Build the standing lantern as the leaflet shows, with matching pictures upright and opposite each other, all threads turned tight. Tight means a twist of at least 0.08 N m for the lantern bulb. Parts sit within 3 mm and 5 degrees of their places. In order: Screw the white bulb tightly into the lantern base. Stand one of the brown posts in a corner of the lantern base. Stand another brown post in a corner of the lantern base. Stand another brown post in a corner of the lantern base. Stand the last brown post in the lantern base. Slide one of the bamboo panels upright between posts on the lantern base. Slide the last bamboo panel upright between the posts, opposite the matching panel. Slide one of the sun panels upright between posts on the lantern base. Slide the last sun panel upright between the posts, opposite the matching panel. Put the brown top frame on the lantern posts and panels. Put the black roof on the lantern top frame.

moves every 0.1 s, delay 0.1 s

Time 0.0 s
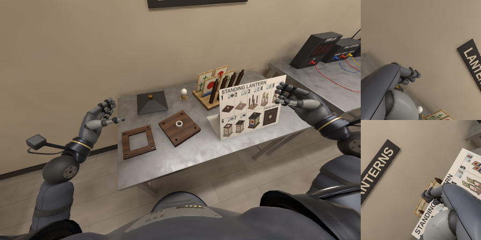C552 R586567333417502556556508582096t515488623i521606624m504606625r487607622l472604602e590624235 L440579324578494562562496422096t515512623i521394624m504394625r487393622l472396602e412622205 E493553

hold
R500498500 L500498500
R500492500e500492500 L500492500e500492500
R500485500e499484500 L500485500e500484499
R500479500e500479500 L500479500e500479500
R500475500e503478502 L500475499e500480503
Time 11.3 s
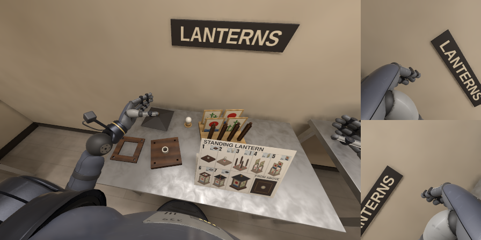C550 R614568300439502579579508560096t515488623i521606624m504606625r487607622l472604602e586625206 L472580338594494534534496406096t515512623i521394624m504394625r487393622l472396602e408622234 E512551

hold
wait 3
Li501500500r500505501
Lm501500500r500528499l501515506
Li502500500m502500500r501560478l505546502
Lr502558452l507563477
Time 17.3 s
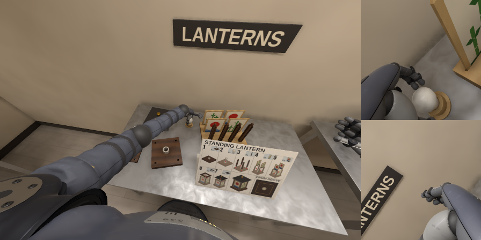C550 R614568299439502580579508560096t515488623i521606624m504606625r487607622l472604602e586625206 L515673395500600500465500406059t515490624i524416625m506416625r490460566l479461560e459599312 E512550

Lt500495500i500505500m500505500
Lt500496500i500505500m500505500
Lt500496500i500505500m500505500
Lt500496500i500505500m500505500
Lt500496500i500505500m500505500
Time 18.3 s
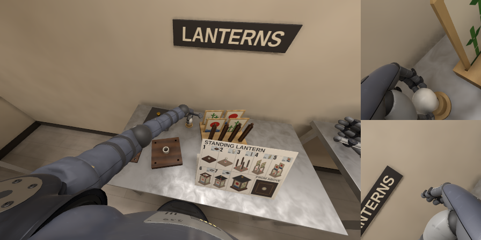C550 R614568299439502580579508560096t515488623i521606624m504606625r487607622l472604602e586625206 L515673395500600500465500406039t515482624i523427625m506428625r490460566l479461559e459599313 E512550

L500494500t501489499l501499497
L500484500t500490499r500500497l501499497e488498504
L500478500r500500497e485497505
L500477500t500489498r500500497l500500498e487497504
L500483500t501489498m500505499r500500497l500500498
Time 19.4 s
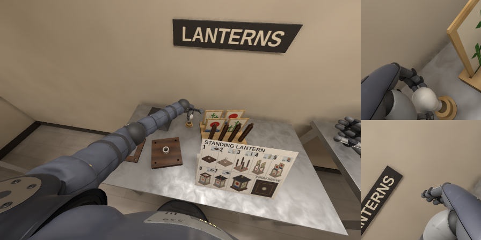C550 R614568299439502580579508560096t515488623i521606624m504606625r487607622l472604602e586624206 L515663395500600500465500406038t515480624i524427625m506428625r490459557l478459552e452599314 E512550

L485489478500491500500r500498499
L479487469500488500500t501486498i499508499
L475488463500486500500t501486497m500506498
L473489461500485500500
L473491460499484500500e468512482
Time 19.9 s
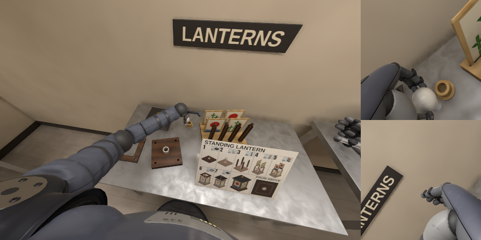C550 R614568299439502580579508560096t515488623i521606624m504606625r487607622l472604602e586625206 L506657380500600501484501401037t515480624i524427626m506429625r490457556l478458551e434607306 E512550

L473493459499484500500e471510482
L472496459499485500500
L471498459499485501500
L471501459499485501500
L472504459499485500500
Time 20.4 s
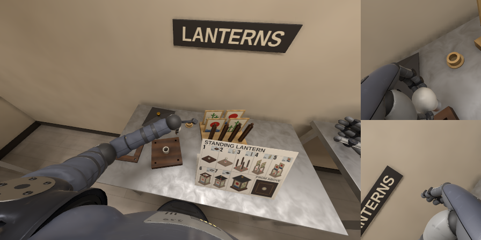C550 R614568299439502580579508560096t515488623i521606624m504606625r487607622l472604602e586625206 L490654358500600501513501401037t515480624i524428626m506429625r490457556l478458551e420613294 E512550

L473507461499485500500e482508476
L474510463500485501500e484506477
L478512469500488501500
L485512477499493500500
L491508487499497500500
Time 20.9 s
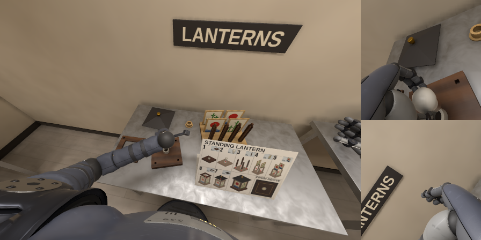C550 R614568300439502580579508560096t515488623i521606624m504606625r487607622l472604602e586625206 L477659338500600501537501407037t515480624i524428626m506429625r490457556l478458551e411617282 E512550

L496504495
hold
hold
hold
L502500500
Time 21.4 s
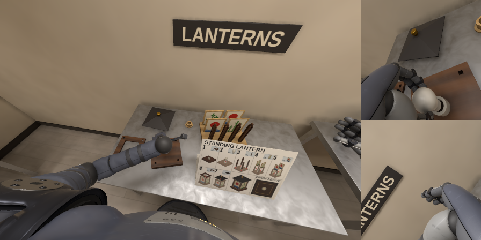C550 R614568299439502580579508560096t515488623i521606624m504606625r487607622l472604602e586625206 L476660336500600500539500408037t515480624i524428626m506429625r490457556l478458551e410617281 E512550

L502501501
L502503501
L501506500
L500507499
L499507499
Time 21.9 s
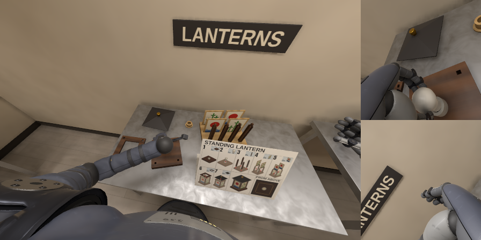C550 R614568299439502580579508560096t515488623i521606624m504606625r487607622l472604602e586625206 L476663336500600500539500408037t515480624i524428626m506429625r490457556l478458551e411618280 E512550

L499507500
L499506500
L499504500
hold
hold
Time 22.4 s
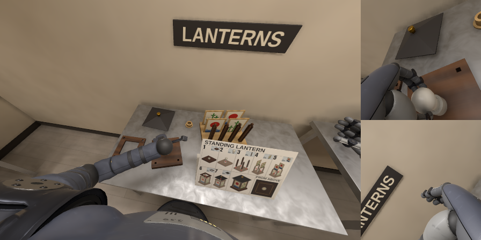C550 R614568300439502580579508560096t515488623i521606624m504606625r487607622l472604602e586625206 L476665336500600500539500408037t514480624i524428626m506429625r490457556l478458551e411618280 E512550

hold
L500501500500522501500
L501502500500544501500e458471508
L500502500500552500500
L500501499499553499500t504486498i499507498m501506499
L500501499499554499500
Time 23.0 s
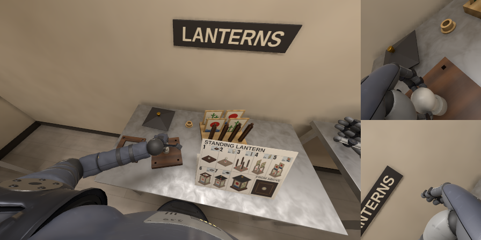C550 R614568300439502580579508560096t515488623i521606624m504606625r487607622l472604602e586625206 L476665336499600501479500402037t514480624i524428626m506429624r490457556l478458551e394604284 E512550

L501502499499553500500
L501501498499546499500e488462524
L500501498499539499500
L500501498500536499500e502470527
L500501498500533499500
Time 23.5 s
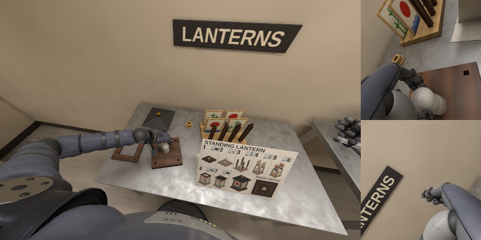C550 R614568299440502580579508560096t515488623i521606624m504606625r487607622l472604602e586625205 L476665336499600500412500453037t515480624i523428625m507428625r490457556l478458551e388584296 E512550

L499501499499530500500
L499501499499529500500
L499501498500532500500
L499501498500539500500e519504515
L499501498499544500500
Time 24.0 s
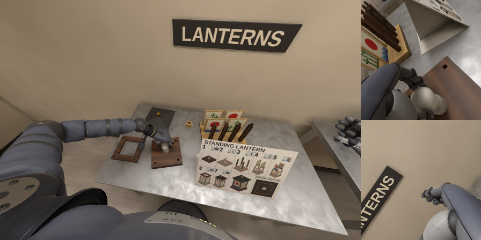C550 R614568299439502580579508560096t515488623i521606624m504606625r487607622l472604602e586624206 L476665336500600501401500511036t515479624i524427625m507428625r490457556l478458551e394581305 E512550

L499501499499548500500
L499501498499551500500
L498501498500553501500e541502524
L499501499500554501500
L499501499500554501500
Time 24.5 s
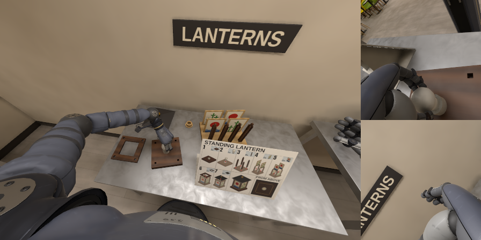C550 R614568299440502580579509560096t515488623i521606624m504606625r487607622l472604602e586625205 L476665336501600500450500587037t515479624i523428625m507428625r490457556l478458551e414584316 E512550

L498501499500553501500e540497516
L498501500500553501500
L498501500500553501500
L498500500500552500500e525492509
L499500501500549500500
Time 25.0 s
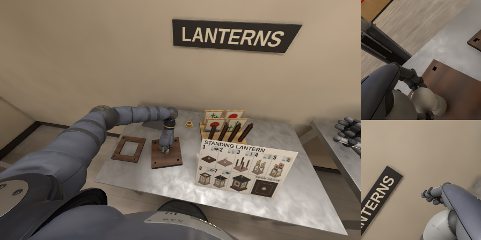C550 R614568300440502580579509560096t515488623i521606624m504606625r487607622l472604602e586625206 L476666336500600500546500589037t515480624i523428625m507429625r490457556l478458551e432581323 E512550

L499501501500531501500
hold
L499500501
hold
Lt501490498i500505499m500504499
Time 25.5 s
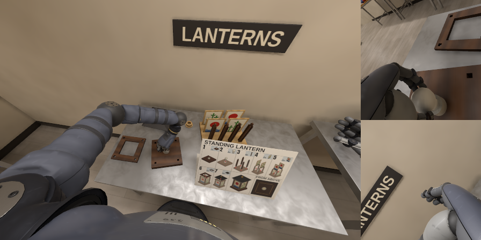C550 R614568300439502580579508560096t515488623i521606624m504606625r487607622l472604602e586625206 L476665336500600500576501565037t515480624i523428625m507429625r490457556l478458551e435580324 E512550

Lt501497500i500502500m500501500
Lt500501500i500499500m500499500
Lt501502500i500498500m500498500
L499501501500496499500t501503500i500496500m500497500
L500500500500477499500t501503500i500496500m500496500
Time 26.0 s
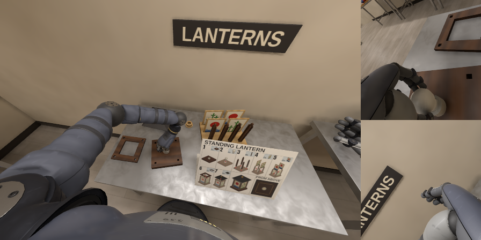C550 R614568299439502580579508560096t515488623i521606624m504606625r487607622l472604602e586625206 L475666336500600500574500567042t515483624i524426625m506426625r490457556l478458551e435580324 E512550

L501500499500457500500m500496500r500500501l500500501e485506495
L501500499500448500500t500501500i500498500m500497500r500501502l501502503
L501500499500447500500m500498500r500502506l500501503
L500500499500447500500i500499500r500501504l500502505e466504488
L500500499501447499500l500501503
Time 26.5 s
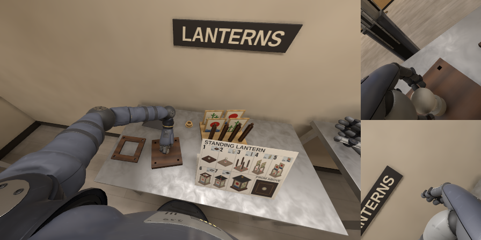C550 R614568299439502580579508560096t515488623i521606624m504606625r487607622l472604602e586624205 L476666336499600500492500600048t515485624i524423625m506422625r490459561l478460555e422584319 E512550

L501500500501447499500r500500502l500500503
L501500500500447499500l501500502e457499480
L501500500500447499500r500500502
L501499500500448500500r500500502l500500501
L501499499501451500500r500500502l500500501
